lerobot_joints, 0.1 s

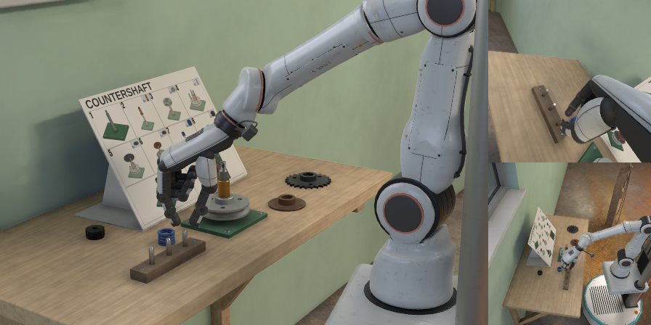R joints 11 -14 136 35 35 -73, 507 12 82, 6 3 -100, 93 35 6, 4, tips 21 48 176, 22 85 178, 9 62 106, -14 57 94, -30 56 85. Torso joints 392. Base. Camera -124 1343 652, 34 -89 -30, -94 -35 -2
{"j1.pos": 11.1, "j2.pos": -14.3, "j3.pos": 135.7, "j4.pos": 34.7, "j5.pos": 34.8, "j6.pos": -73.5, "grip.pos": 3, "thumb_x.pos": 21.4, "thumb_y.pos": 48.0, "thumb_z.pos": 176.4, "index_x.pos": 22.3, "index_y.pos": 84.9, "index_z.pos": 178.3, "middle_x.pos": 9.1, "middle_y.pos": 62.0, "middle_z.pos": 105.6, "ring_x.pos": -14.0, "ring_y.pos": 57.1, "ring_z.pos": 93.8, "little_x.pos": -30.0, "little_y.pos": 55.7, "little_z.pos": 85.0, "t1.pos": 392.1, "forward.pos": 0.0, "left.pos": 0.0, "turn_left.pos": 0.0}

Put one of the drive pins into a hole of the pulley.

{"j1.pos": 11.0, "j2.pos": -12.8, "j3.pos": 136.9, "j4.pos": 38.8, "j5.pos": 32.4, "j6.pos": -76.7, "grip.pos": 4, "thumb_x.pos": 21.2, "thumb_y.pos": 47.7, "thumb_z.pos": 176.6, "index_x.pos": 22.1, "index_y.pos": 85.6, "index_z.pos": 178.4, "middle_x.pos": 9.0, "middle_y.pos": 61.9, "middle_z.pos": 105.6, "ring_x.pos": -14.0, "ring_y.pos": 57.1, "ring_z.pos": 93.6, "little_x.pos": -29.6, "little_y.pos": 55.8, "little_z.pos": 85.2, "t1.pos": 392.1, "forward.pos": 0.0, "left.pos": 0.0, "turn_left.pos": 0.0}
